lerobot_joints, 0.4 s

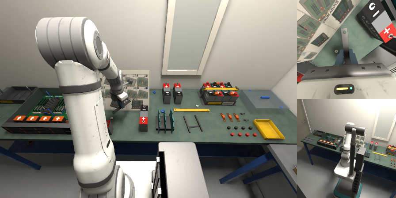R joints 85 22 119 0 40 47, 95 -447 148, 0 0 -100, -74 67 0, 17. Torso joints 555. Base. Head -90 46. Camera -79 69 737, 0 -70 -72, -100 0 0
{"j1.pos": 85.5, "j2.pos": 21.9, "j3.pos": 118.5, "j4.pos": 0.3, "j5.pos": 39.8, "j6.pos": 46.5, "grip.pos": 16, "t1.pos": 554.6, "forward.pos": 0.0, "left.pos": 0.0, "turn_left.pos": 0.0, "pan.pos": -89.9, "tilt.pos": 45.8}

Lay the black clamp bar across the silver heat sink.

{"j1.pos": 85.5, "j2.pos": 21.9, "j3.pos": 118.5, "j4.pos": 0.3, "j5.pos": 39.8, "j6.pos": 46.5, "grip.pos": 12, "t1.pos": 554.6, "forward.pos": 87.7, "left.pos": -0.9, "turn_left.pos": -0.6, "pan.pos": -89.9, "tilt.pos": 45.8}
